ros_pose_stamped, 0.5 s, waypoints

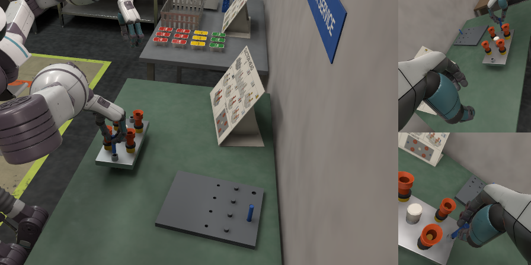R 520 69 169, 1 0 -100, 100 0 1, 2, tips 22 45 153, 34 68 154, 9 67 154. L 453 578 303, 0 0 -100, -71 71 0, 50, tips 21 -23 153, 30 -93 155, 6 -94 154. Base. Camera 888 -952 981, -6 81 -59, 99 12 6
right_pose: {position: {x: 0.5204, y: 0.0695, z: 0.1693}, orientation: {x: 0.707, y: 0.707, z: 0.001, w: 0.004}}
right_gripper: {position: 0.0018}
right_thumb: {thumb_x: 0.0222, thumb_y: 0.0451, thumb_z: 0.1528}
right_index: {index_x: 0.0339, index_y: 0.0679, index_z: 0.1541}
right_middle: {middle_x: 0.0094, middle_y: 0.0668, middle_z: 0.1544}
left_pose: {position: {x: 0.4526, y: 0.5784, z: 0.3030}, orientation: {x: -0.382, y: 0.924, z: 0.001, w: 0.001}}
left_gripper: {position: 0.0498}
left_thumb: {thumb_x: 0.0213, thumb_y: -0.0230, thumb_z: 0.1532}
left_index: {index_x: 0.0297, index_y: -0.0928, index_z: 0.1546}
left_middle: {middle_x: 0.0060, middle_y: -0.0936, middle_z: 0.1543}
base: {forward: 0.0000, left: 0.0000, turn_left: 0.000}

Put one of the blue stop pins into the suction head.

right_pose: {position: {x: 0.5212, y: 0.0686, z: 0.1610}, orientation: {x: 0.707, y: 0.707, z: 0.001, w: 0.003}}
right_gripper: {position: 0.0000}
right_thumb: {thumb_x: 0.0212, thumb_y: 0.0571, thumb_z: 0.1489}
right_index: {index_x: 0.0327, index_y: 0.0631, index_z: 0.1523}
right_middle: {middle_x: 0.0089, middle_y: 0.0608, middle_z: 0.1514}
left_pose: {position: {x: 0.4524, y: 0.5783, z: 0.3030}, orientation: {x: -0.382, y: 0.924, z: 0.000, w: 0.001}}
left_gripper: {position: 0.0493}
left_thumb: {thumb_x: 0.0213, thumb_y: -0.0231, thumb_z: 0.1532}
left_index: {index_x: 0.0297, index_y: -0.0928, index_z: 0.1547}
base: {forward: 0.0001, left: 0.0000, turn_left: 0.000}
